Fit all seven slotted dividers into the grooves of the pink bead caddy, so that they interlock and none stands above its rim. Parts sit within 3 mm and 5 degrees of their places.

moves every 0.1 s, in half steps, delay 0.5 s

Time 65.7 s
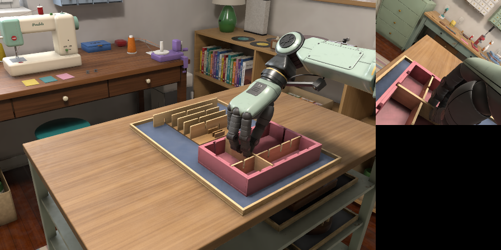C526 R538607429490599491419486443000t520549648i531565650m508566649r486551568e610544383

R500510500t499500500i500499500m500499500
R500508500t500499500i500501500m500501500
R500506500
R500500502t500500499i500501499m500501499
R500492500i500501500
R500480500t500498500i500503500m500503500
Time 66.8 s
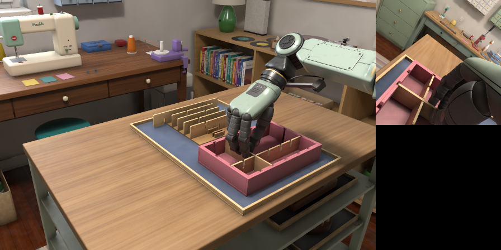C526 R539606429490599491419487443003t519546648i531568650m509568649r486551568e610544383

R478504555498556498500t500499501r500499506
R477508557498560498500
R475508559498560498500
R477508557500560498500
R477508557500558498500
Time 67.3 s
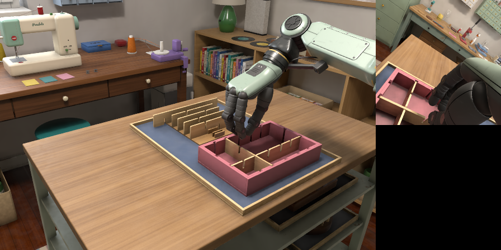C526 R536596436489599492408487462008t519543648i531570650m509570649r486549575e612545382

R477508557500558500500r500500501
R475508557500560498500
R475508557500560498500
R476506553502554498500
R478508547502548498500
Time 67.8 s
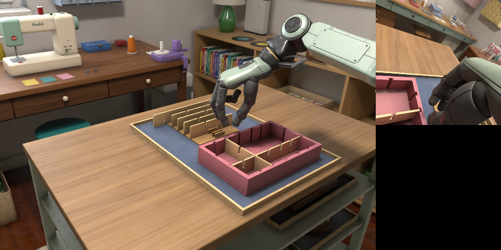C526 R529597451489599496402490517009t519542649i531570650m509571650r486548579e611545381

R482506539500540498500
R485504531500532500500
R491504520502522500500
R495504512502512498500
R498504504500506498500
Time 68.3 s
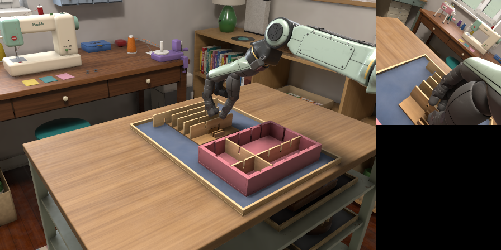C526 R523598467489599500425492565010t519542649i531570650m509571650r486548580e606543383

hold
R500502500
hold
R502504500
R504512496
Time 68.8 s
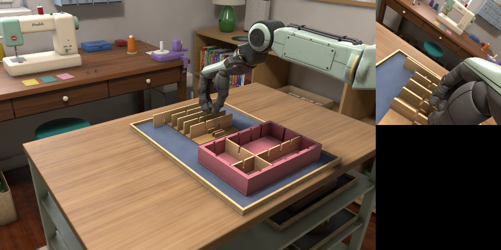C526 R520599473490600501441493581010t519542649i531570650m509571650r486548580e602542385

R504520492
R502528492
R500534496
R500532500
R500524500
R500514500
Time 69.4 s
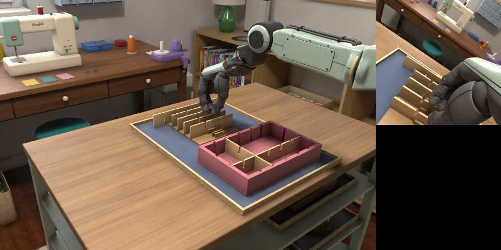C526 R521601472491600501442493581010t519542649i531570650m509571650r486548580e603542384

hold
R502506498500500500500
hold
hold
R500506500t501505500i500497500m500498501
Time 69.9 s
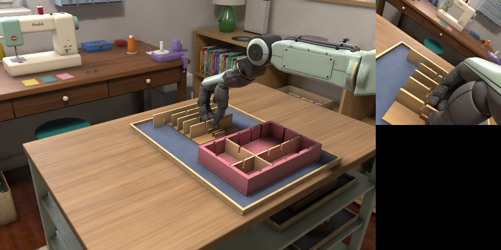C526 R521607472490600502442493581009t519542649i531570650m508570649r486548580e602542384

Rt501507500i500495500m500496501
Ri500494500m500495500
Ri500494500m500494500
Rt500507498i499497499m499498499r500500499
Rt502520492i498493496m499493496r500501497
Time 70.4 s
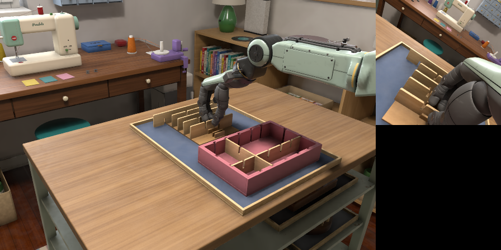C526 R521607472490599502442492581008t519543649i531570650m509570650r486548580e603542384

Rt503531486i496488494m499489493r500500496
Rt504532485i496485493m499486492r500500496
Rr500500497
Rt504530486i497484493r500500497
R500504500r500501497
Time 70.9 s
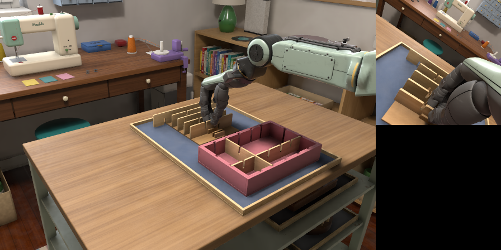C526 R521607472490599502442492581000t519547649i531566650m508566650r486548579e603542384

Rr500501497
R500496500r500501497
R500480498
R500462498500502500500r500501497
R502442498500504500500
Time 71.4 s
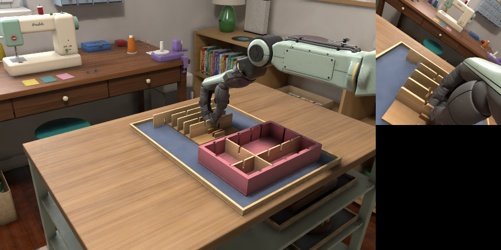C526 R521607472490599502442493581000t519549648i530566650m509566649r486549573e603542384

R508442490500512500500
R517458475500530500500r500501499
R526480463500544500500
R530492457500550500500
R532500455500554500500
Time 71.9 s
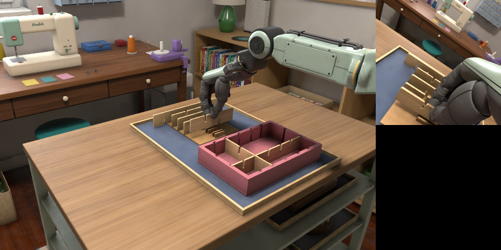C526 R521599472490599502443493582000t519549648i530566650m509566649r486550569e603543383

R532504455500556498500
R534504454498558498500
R534502452498558498500
R534502452500558498500
R534502452500560498500
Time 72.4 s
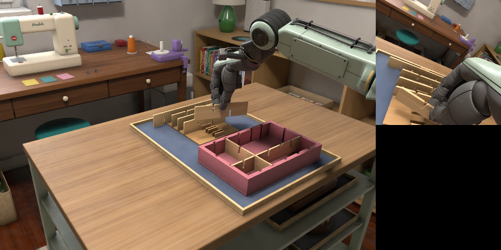C526 R528592462491599506479492598000t519549648i530566650m509566649r486551568e607546372

R534502452500560500500
R532502453498558500500
R532504455498554498500
R528502461498548498500
R525504467498542498500
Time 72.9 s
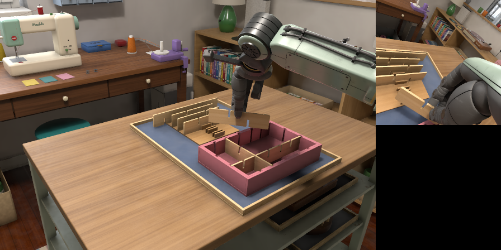C526 R538592449495599510534493594000t519549648i530566650m509566649r486551568e606547367

R519508475498534498500
R511512483498524498500
R506516492498512498500
R502516496
R502512498
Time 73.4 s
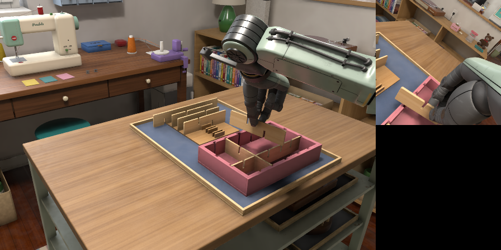C526 R546592438499599511574493567000t519549648i530566650m509566649r486551568e602546367

hold
hold
R498504498500502498500
R498506498500502496500
R498510498
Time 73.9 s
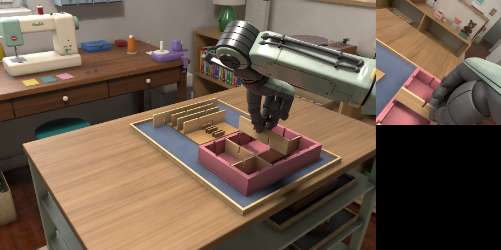C526 R548595435502599510581493559000t519549648i530566650m509566649r486551568e601545368

R500514500
R500518500
R500520500
R500524502i498485494m497485492
R498530502
